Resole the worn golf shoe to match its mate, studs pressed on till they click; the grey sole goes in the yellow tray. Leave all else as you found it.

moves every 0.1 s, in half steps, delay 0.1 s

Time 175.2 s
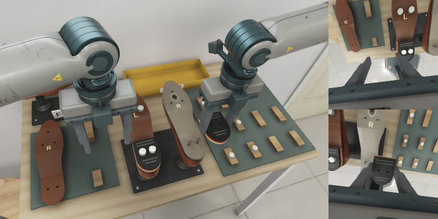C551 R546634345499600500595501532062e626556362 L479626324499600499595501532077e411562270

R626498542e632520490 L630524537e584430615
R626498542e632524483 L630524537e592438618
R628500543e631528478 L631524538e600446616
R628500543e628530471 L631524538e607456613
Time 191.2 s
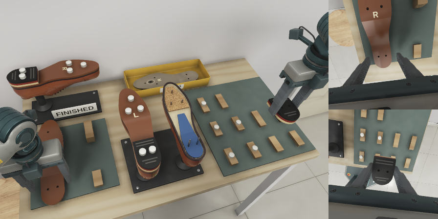C551 R596635363500600500595500532062e681567351 L434674317500600500594500533083e401608238

L497542498
L498528499500502500500
hold
hold
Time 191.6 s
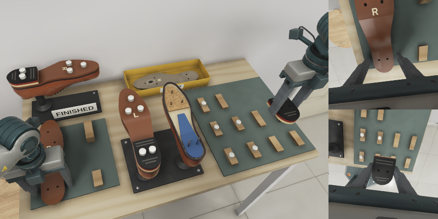C551 R596635363500600500595500532062e681567351 L433680317500600500595500532083e401609238

hold
L502498497500500500460
L502498497500500500460
L502498497500500500460
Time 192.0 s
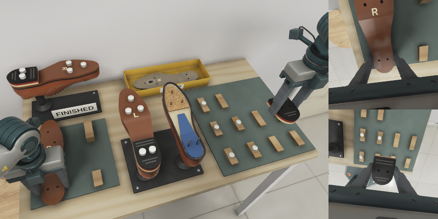C551 R596635363500600500595500532062e681567351 L433680317500600500595500532063e401609238

L501498498500500500490
L501494498500500500490
L501480498500500500490
L503466499
L503456499
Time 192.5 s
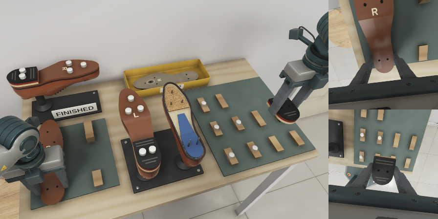C551 R596635363500600500595500532062e681567351 L433678316500600500595500532063e401609238

L503458499
L503470499
L501484498
hold
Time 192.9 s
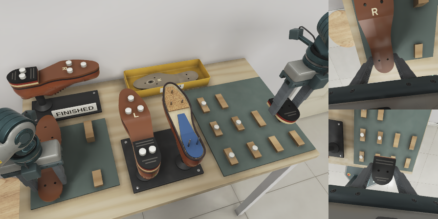C551 R596635363500600500595500532062e681567351 L433672317500600500595500532063e401608238

hold
hold
L503496499502500501500
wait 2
L501498498
hold
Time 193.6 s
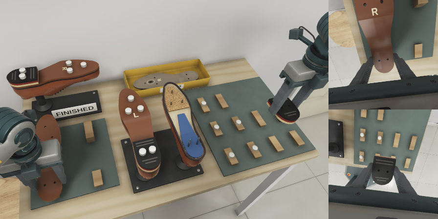C551 R596635363500600500595500532062e681567351 L433672317500600500595500532063e401608238

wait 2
L521476502
L540452508
L563424514
L578408517
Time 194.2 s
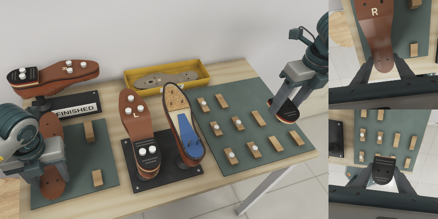C551 R596635363500600500595500532062e681567351 L437668317500600500595500532063e401607239

L585400517
L588398516
L588398516
L591400518
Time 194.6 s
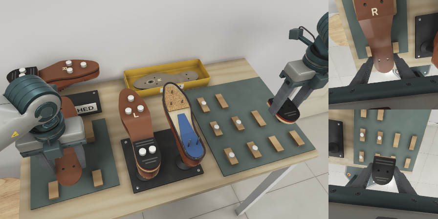C551 R596635363500600500595500532062e681567351 L453649321499600500595501532063e401593255

L599408521
L608422522
L619444525
L626466527e553414611
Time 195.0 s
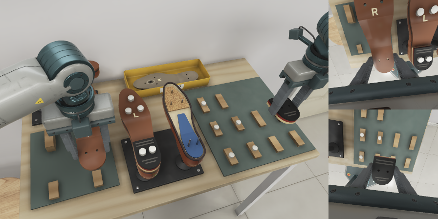C551 R596635363500600500595500532062e681567351 L470635325499600500595501532063e406577271

L631486528e562418615
L632494529e573422617
L634498528e580430617
L634500528e590436617
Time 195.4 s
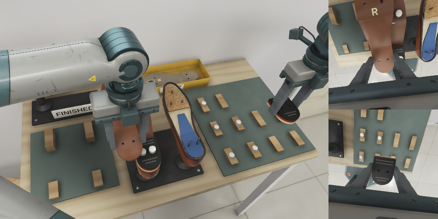C551 R597635363500600500595500532062e681567351 L490633330499600500595501532063e415566286

L634500528e598444612
L632500529e606450608
L630500530e607458599
L619502527e605466588
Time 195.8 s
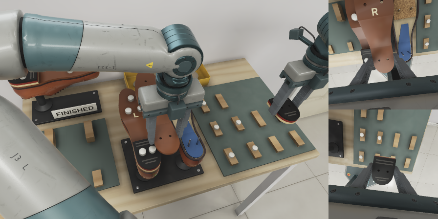C551 R597635363500600500595500532062e681567351 L516633335499600500595501532063e437552310

L598506523e586480570
L571510517e563492553
L542520509e537504535
L519528503e519512525
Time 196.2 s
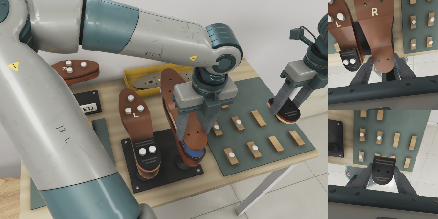C551 R597635363500600500595500532062e681567351 L530635339499600500595501532063e449549321

L507524500e506514516
Le502508508
hold
hold
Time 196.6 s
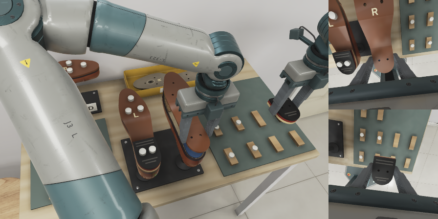C551 R597635363500600500595500532062e681567351 L531639339500600500595500532063e450551322

hold
L498498499
hold
L496500499
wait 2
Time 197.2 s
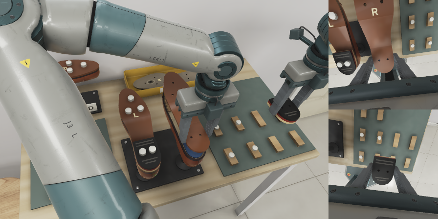C551 R597635363500600500595500532062e681567351 L531639339500600500595500532063e450551322

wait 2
L499504497
L499510494
L499518494
L499522497
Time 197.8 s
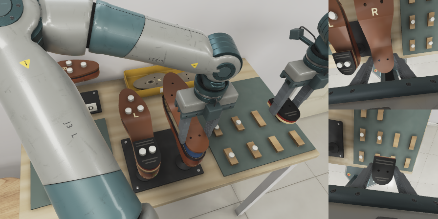C551 R597635363500600500595500532062e681567351 L530640339500600500595500532063e450552323

L499528497
L499530497
L499532497e504516512
L499528497e504514512
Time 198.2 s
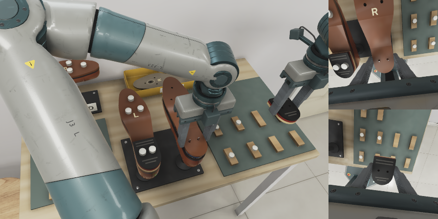C551 R597635363500600500595500532062e681567351 L530645339500600500595500532063e450555325

L499520497500500500500e503510509
hold
hold
hold
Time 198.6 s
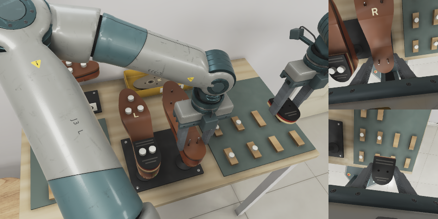C551 R597635363500600500595500532062e681567351 L530648339500600500595500531063e451555326

L499502497500500500514
hold
L499500497
hold
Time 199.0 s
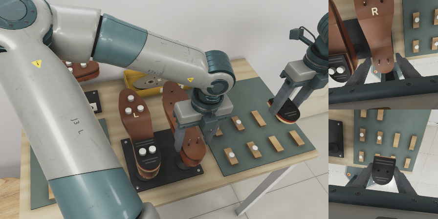C551 R597635363500600500595500532062e681567351 L530649339500600500595500531077e451556326

L499492497
L498470499
R495498497 L497442498
R472498488 L478416493e474468456
R444496476 L454408483e452470436
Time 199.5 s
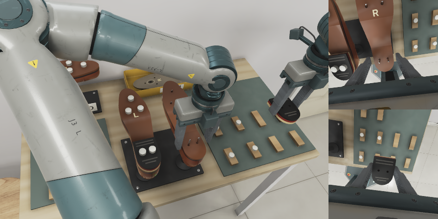C551 R597635363500600500595500531062e681567351 L530645339500600500595500531077e450554324

R410496466 L419424474e423488417
R387496457 L393448466e403512408
R374496454 L377468460e394532399
R371496451 L373474460e393542394
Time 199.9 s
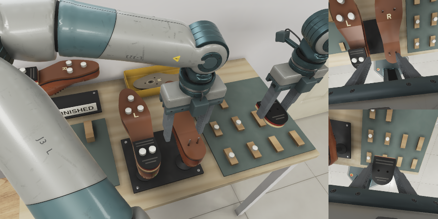C551 R581635357500600500595499531062e663562358 L516631335500600500595500531077e433552306

R372496450 L373474460e401550390
R374496451 L374474458e409554388
R374496451 L374474458e418560386
R376496452 L374474458e426566387
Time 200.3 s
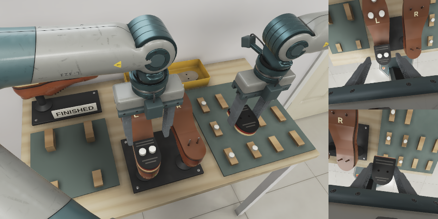C551 R561634350501600500595499531062e645558361 L497627329501600500595499531077e420559291

R379496454 L373474460e437570390
R387496457 L374474461e446572394
R411500464 L379474461
R436508473 L385474463
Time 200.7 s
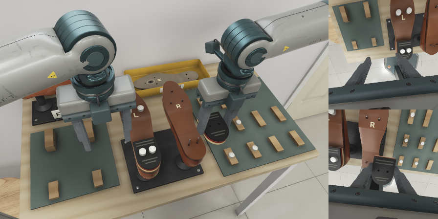C551 R537634341501600500595499532062e617555361 L471622321501600500595499531077e406574266

R465520484 L403478468
R483528493 L426482477
R495522497499500502500 L457488485
hold
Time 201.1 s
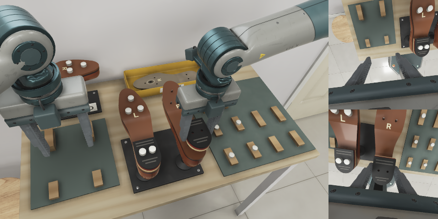C551 R531638339500600500595500531062e612557362 L455619316501600500595499531077e403583256

hold
L501498498
hold
hold
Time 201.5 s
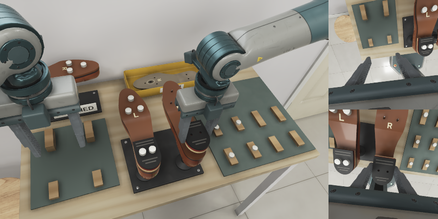C551 R530638339500600500595500531062e612557362 L454619316500600500595500531077e403583256

hold
R504498498 L506498499
L507496497
hold
R504498498 L504496498
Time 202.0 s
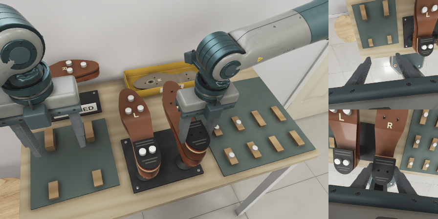C551 R531638339500600500595500532062e612557362 L454619316500600500595500531077e403583256

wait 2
R503504499
R503512499e496504502
R503524499e493508503
R501530498
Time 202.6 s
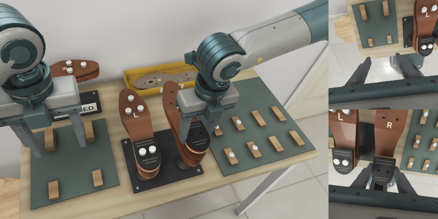C551 R531640339500600500595500531062e611558362 L454618316500600500595500531077e403583257

R503534499
R504534498
R502524497
R502512497
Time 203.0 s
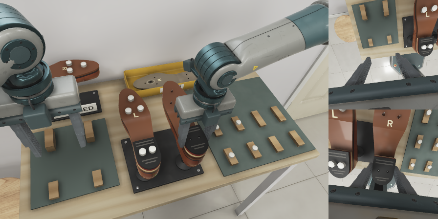C551 R531646339500600500595500531062e611561363 L454618316500600500595500531077e403583257

hold
hold
R503500499500500500514
hold
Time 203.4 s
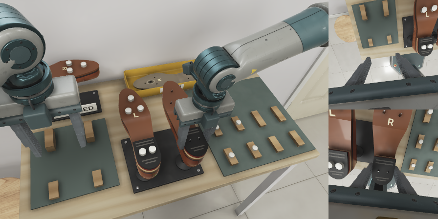C551 R531647339500600500595500532062e610561363 L454618316500600500595500531077e403583257

hold
hold
R502482497
R502456497
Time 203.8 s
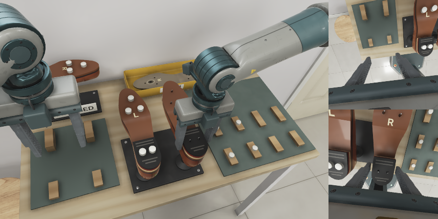C551 R531647339500600500595500532077e610561363 L454618316500600500595500531077e403583257

R504436508502504501500
R510430524502512501500
R517444546500522500500
R522466563500534500500e536486497
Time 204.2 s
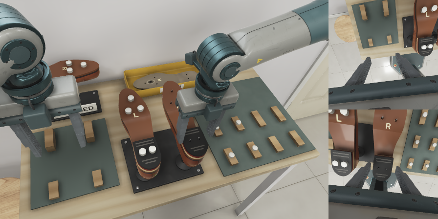C551 R531637341500600500596500528077e614556362 L454618316500600500595500531077e403583257

R526486576500542500460e535496502
R529494582500546500460e535498502
R529496585500546500460
R531496586500546500483
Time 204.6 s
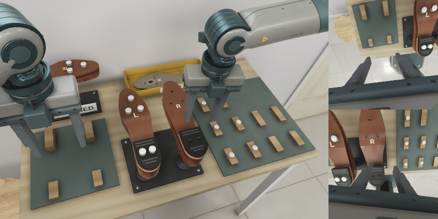C551 R535634353500600500600500507047e619555362 L454618316500600500595500531077e403583257

R531496586500546500500
R531496586502546501500
R529498585503546499500
R530504581503546499500e512506503
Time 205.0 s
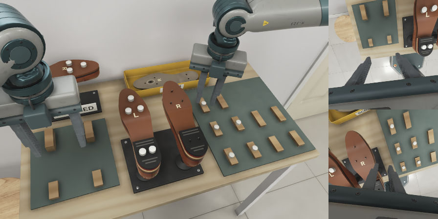C551 R540634370499600499597500476030e626557363 L454618316500600500595500531077e403583256

R526514576500546500500e507510504
R525526570500546500500
R522540563500546500500
R521554555503546499500
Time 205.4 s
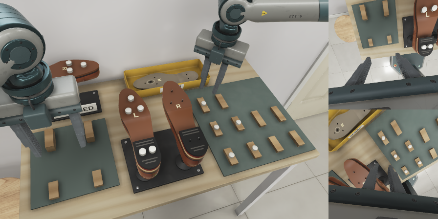C551 R544636382500600499588500453030e627558363 L454618316500600500595500531077e403583256

R518564548503546499500
R517572543502546501500
R515578539502546501500
R516580537502546501500
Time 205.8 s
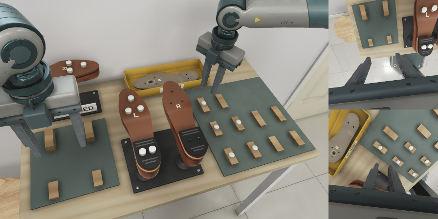C551 R547648392500600499569500428030e627566367 L454618316500600500595500531077e403583256

R514582536500546500500e487540515
R514580536500546500500
R513574535500542500500
R511562529502538501500
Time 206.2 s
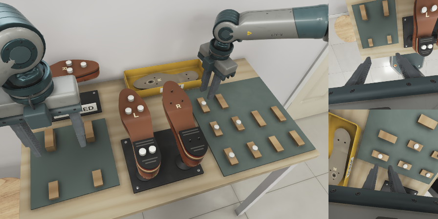C551 R549661398500600499549499413030e626571369 L454618316500600500595500531077e403583256

R510554521502528501500
R505548513502516501500
R504540505
hold
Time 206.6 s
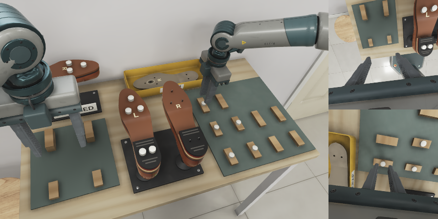C551 R551673403500600499532500405030e625578371 L454618316500600500595500531077e403583256

hold
hold
hold
R504510498
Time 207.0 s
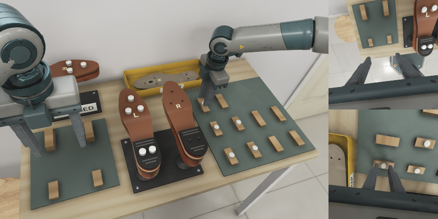C551 R551675403500600500532500405030e625579371 L454618316500600500595500531077e403583256

R504520498
R504528498
R502524497
R502514497
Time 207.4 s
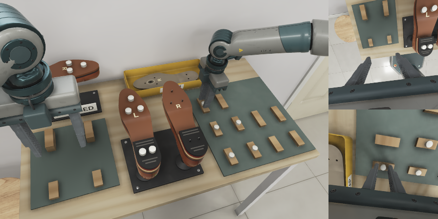C551 R551679403500600500532500405030e625581371 L454618316500600500595500531077e403583256

hold
hold
hold
R503500499500500500470
hold
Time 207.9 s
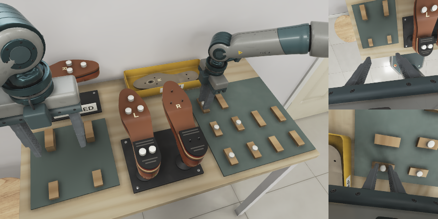C551 R551680403500600500532500405030e625581371 L454618316500600500595500531077e403583256

hold
R501498498
R501482498
R498456496
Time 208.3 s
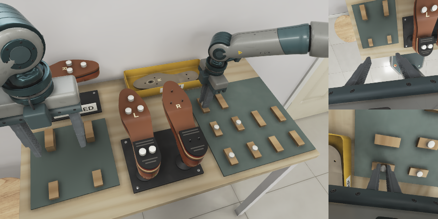C551 R551680403500600500532500405017e625582372 L454618316500600500595500531077e403583256

R491422492
R480394484e485440483
R469378479
R462370474
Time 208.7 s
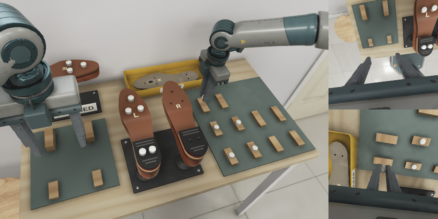C551 R549667401499600500532500405017e625575370 L454618316500600500595500531077e403583256

R457370471
R457372471
R444386465
R426406452
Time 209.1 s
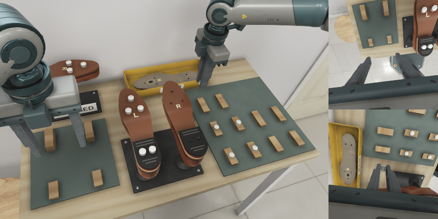C551 R540642396500600500532500405017e618561364 L454618316500600500595500531077e403583256

R409436441e414466473
R400466437
R407492442
R426506452
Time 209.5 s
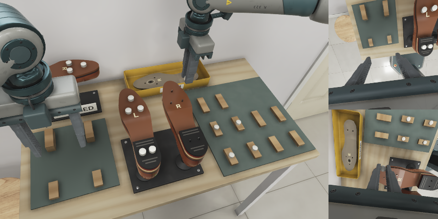C551 R523634386500600500532500405017e604556360 L454618316500600500595500531077e403583256

R452518468
R476526482
R491528492
hold
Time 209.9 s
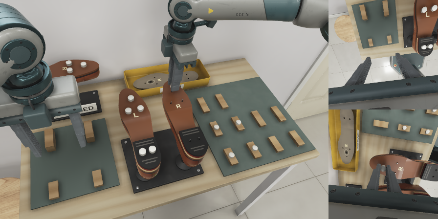C551 R516638382500600500532500405017e598559359 L454618316500600500595500531077e403583257

hold
hold
hold
R503504499
R503512499
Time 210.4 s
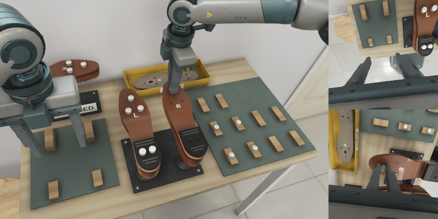C551 R516639382500600500532500405017e598559360 L454618316500600500595500531077e403583256

R503518499
R504520498
R504520498
R504524498
